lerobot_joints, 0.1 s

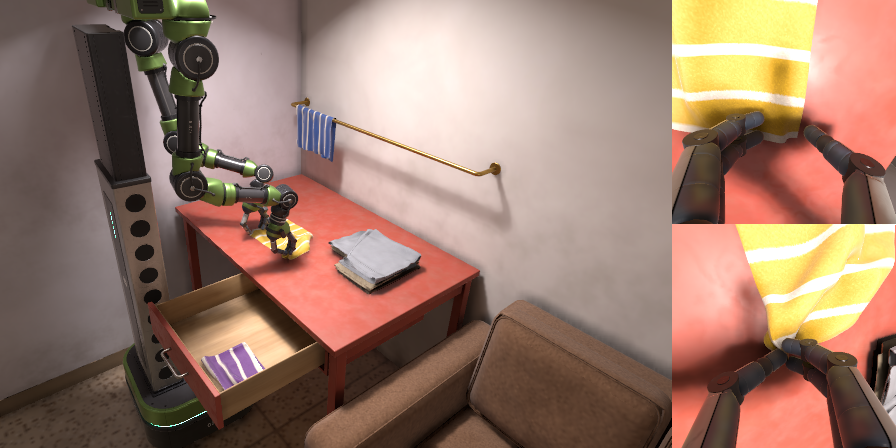R joints 7 -14 91 -1 -98 -7, 357 -250 815, 32 2 -95, 95 -2 32, 0, tips 0 -5 142, 12 6 144, -12 9 145. L joints -37 5 70 26 -101 44, 340 -24 814, 6 0 -100, -99 -15 -6, 44, tips 0 31 146, 12 -30 146, -12 -30 147. Torso joints 792. Base. Camera -394 -1556 1747, 53 70 -47, 81 -58 4
{"right_j1.pos": 7.5, "right_j2.pos": -13.9, "right_j3.pos": 91.3, "right_j4.pos": -0.9, "right_j5.pos": -98.5, "right_j6.pos": -7.1, "right_grip.pos": 0, "right_thumb_x.pos": 0.0, "right_thumb_y.pos": -5.4, "right_thumb_z.pos": 142.0, "right_index_x.pos": 11.5, "right_index_y.pos": 6.2, "right_index_z.pos": 144.5, "right_middle_x.pos": -11.5, "right_middle_y.pos": 8.5, "right_middle_z.pos": 145.0, "left_j1.pos": -36.7, "left_j2.pos": 5.1, "left_j3.pos": 70.4, "left_j4.pos": 25.8, "left_j5.pos": -101.4, "left_j6.pos": 44.5, "left_grip.pos": 35, "left_thumb_x.pos": 0.0, "left_thumb_y.pos": 31.0, "left_thumb_z.pos": 145.7, "left_index_x.pos": 11.5, "left_index_y.pos": -29.9, "left_index_z.pos": 146.5, "left_middle_x.pos": -11.5, "left_middle_y.pos": -29.7, "left_middle_z.pos": 146.6, "t1.pos": 792.4, "forward.pos": 0.0, "left.pos": 0.0, "turn_left.pos": 0.0}

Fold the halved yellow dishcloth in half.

{"right_j1.pos": 7.5, "right_j2.pos": -13.9, "right_j3.pos": 91.3, "right_j4.pos": -1.0, "right_j5.pos": -98.5, "right_j6.pos": -7.1, "right_grip.pos": 0, "right_thumb_x.pos": 0.0, "right_thumb_y.pos": 9.9, "right_thumb_z.pos": 133.6, "right_index_x.pos": 11.5, "right_index_y.pos": -6.0, "right_index_z.pos": 138.2, "right_middle_x.pos": -11.5, "right_middle_y.pos": -5.9, "right_middle_z.pos": 138.7, "left_j1.pos": -36.6, "left_j2.pos": 5.1, "left_j3.pos": 70.1, "left_j4.pos": 25.8, "left_j5.pos": -101.2, "left_j6.pos": 44.4, "left_grip.pos": 35, "left_thumb_x.pos": 0.0, "left_thumb_y.pos": 31.4, "left_thumb_z.pos": 145.7, "left_index_x.pos": 11.5, "left_index_y.pos": -29.7, "left_index_z.pos": 146.5, "left_middle_x.pos": -11.5, "left_middle_y.pos": -29.5, "left_middle_z.pos": 146.6, "t1.pos": 792.4, "forward.pos": 0.1, "left.pos": -0.1, "turn_left.pos": 0.0}
